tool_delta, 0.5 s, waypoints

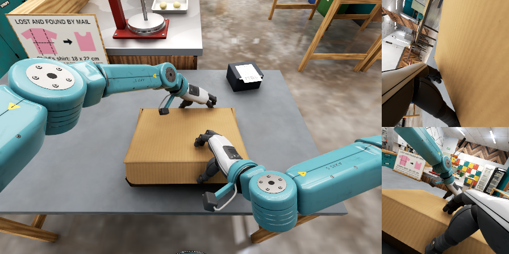R 24 433 235, -45 86 24, -2 -27 96, 80, tips 16 -6 125, 21 86 125, 4 91 125. L 21 510 494, -2 93 37, -100 0 -5, 96, tips 15 12 123, 21 -106 124, 4 -106 125. Base. Head 0 52. Camera 558, 0 79 62, 100 0 0

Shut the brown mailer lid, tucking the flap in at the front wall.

R498507504494500498480t500509501i500497500m500500500 L499500500t500501500i500499500m500500500 B500500500 E501500
